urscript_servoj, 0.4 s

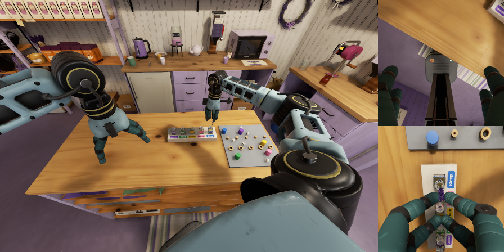R joints 60 68 -60 85 -98 92 45, 479 -417 155, -3 5 -100, -86 51 5, 4, tips 19 -9 132, 19 12 132, -19 7 130, -19 -6 130. L joints 104 18 -86 96 -76 97 -10, 410 8 313, 0 0 -100, 0 -100 0, 112, tips 19 66 131, 19 -66 131, -19 -66 131, -19 66 131. Torso joints 834. Head -33 47. Camera 113 -37 637, 57 -37 -73, -54 -84 0
servoj([1.0494, 1.1841, -1.0537, 1.4848, -1.7059, 1.5971, 0.7885]) # right
rq_move(245) # right
set_thumb([0.019, -0.009, 0.132]) # right
set_index([0.019, 0.012, 0.132]) # right
set_middle([-0.019, 0.007, 0.130]) # right
set_ring([-0.019, -0.006, 0.130]) # right
servoj([1.8112, 0.3121, -1.5025, 1.6797, -1.3277, 1.6898, -0.1811]) # left
rq_move(0) # left
set_thumb([0.019, 0.066, 0.131]) # left
set_index([0.019, -0.066, 0.131]) # left
set_middle([-0.019, -0.066, 0.131]) # left
set_ring([-0.019, 0.066, 0.131]) # left
set_torso([0.834])
set_head([-0.5748, 0.8213])

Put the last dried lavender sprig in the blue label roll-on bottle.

servoj([1.0523, 1.1677, -1.0539, 1.4754, -1.7090, 1.5975, 0.7923]) # right
rq_move(255) # right
set_thumb([0.019, -0.004, 0.130]) # right
set_index([0.019, 0.003, 0.129]) # right
set_middle([-0.019, 0.001, 0.128]) # right
set_ring([-0.019, -0.001, 0.128]) # right
servoj([1.8108, 0.3124, -1.5024, 1.6791, -1.3274, 1.6896, -0.1819]) # left
